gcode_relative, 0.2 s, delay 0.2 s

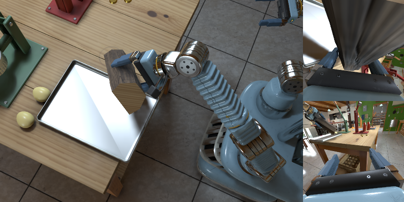R 317 -257 70, 89 45 -7, 45 -89 9, 94. L 620 253 185, 73 25 -63, 68 -23 69, 89. Camera 417 583 990, 12 -34 -93, -91 -42 4

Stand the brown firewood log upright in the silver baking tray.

T1 G91 G1 X0.0 Y0.5 Z0.1
T2 G91 G1 X-1.6 Y12.6 Z1.0 A6.4 B2.7 C-4.5 S79.3
